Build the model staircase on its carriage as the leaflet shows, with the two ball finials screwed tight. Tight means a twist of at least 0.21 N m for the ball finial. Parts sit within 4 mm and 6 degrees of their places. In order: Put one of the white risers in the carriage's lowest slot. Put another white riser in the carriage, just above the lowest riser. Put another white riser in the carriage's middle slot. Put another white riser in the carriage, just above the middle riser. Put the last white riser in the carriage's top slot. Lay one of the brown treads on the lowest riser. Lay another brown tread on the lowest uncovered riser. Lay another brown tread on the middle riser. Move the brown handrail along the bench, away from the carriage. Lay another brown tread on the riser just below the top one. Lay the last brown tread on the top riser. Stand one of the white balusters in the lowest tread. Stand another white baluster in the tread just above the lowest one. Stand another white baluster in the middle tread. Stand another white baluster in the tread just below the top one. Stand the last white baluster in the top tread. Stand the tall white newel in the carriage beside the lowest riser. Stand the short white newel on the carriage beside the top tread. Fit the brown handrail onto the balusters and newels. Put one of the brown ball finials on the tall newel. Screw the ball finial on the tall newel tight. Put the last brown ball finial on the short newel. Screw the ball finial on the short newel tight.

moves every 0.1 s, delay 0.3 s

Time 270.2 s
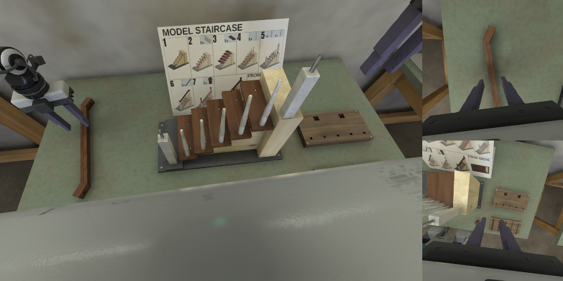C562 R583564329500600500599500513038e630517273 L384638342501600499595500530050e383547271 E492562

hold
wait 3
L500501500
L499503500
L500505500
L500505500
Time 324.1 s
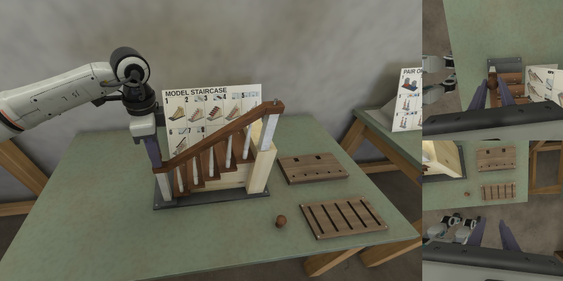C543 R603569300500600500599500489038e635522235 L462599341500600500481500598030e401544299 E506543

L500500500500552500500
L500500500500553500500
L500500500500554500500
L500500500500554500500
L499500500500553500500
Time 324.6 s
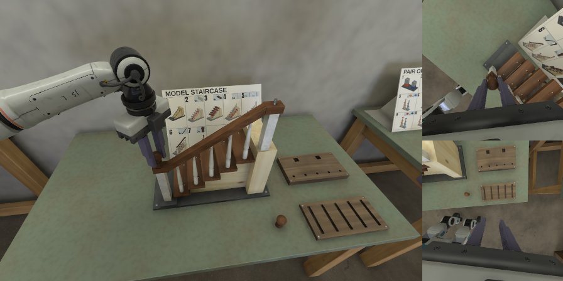C543 R603569300500600500599500489038e635522235 L462599340500600500558500581030e401543299 E506543

L499500500500553500500
L500500500500554500500
L500500500500554500500e500493501
L500500500500553500500
L500500500500553500500
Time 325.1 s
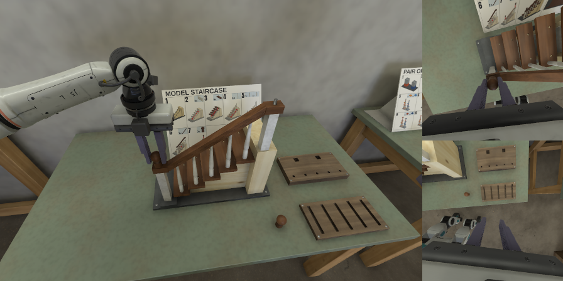C543 R603569300500600500599500489038e635522235 L462599340500600500600500494030e400542299 E506543

L500500500500554500500
L500500500500554500500
L500500500500553500500
L500500500500553500500
L500500500500553500500
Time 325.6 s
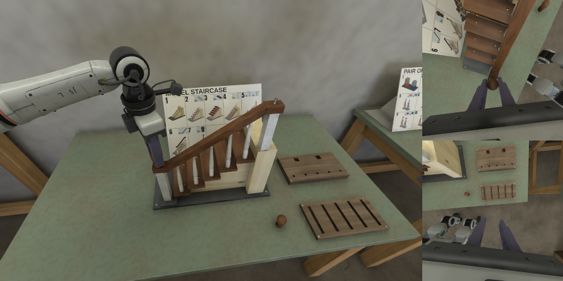C543 R603569300500600500599500489038e635522235 L462599340500600500547500412030e400540299 E506543

L500500500500553500500
L500500500500554500500
L500500501500554500500
L500500501500553500500
L500499500500553500500
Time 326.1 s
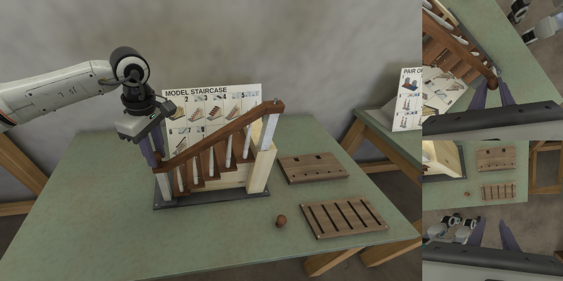C543 R603569300500600500599500489038e635522235 L462599340500600500451500413030e400539299 E506543

L500499500500554500500
L500499500500554500500
L500499500500553500500
L500499500500551500500
L500499500500542500500
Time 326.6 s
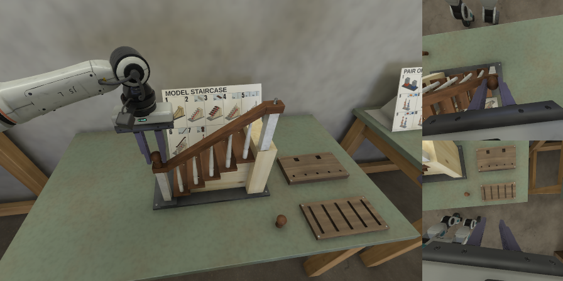C543 R603569300500600500599500489038e635522235 L462599340500600500400500496030e400539299 E506543

L500499500500531500510
L500499500500517500500
hold
hold
hold
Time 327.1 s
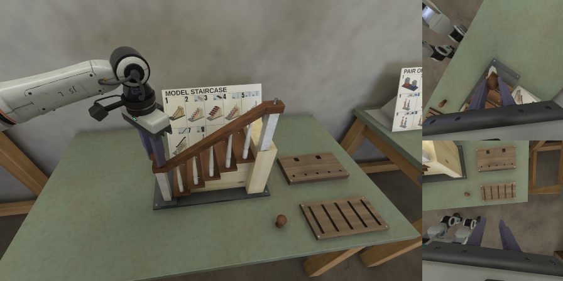C543 R603569300500600500599500489038e635522235 L462599340500600500425500567030e400539299 E506543

hold
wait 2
L500501500500489500500e500498500
L500501500500476500500
L500500500500463500500
L499500500500454500500
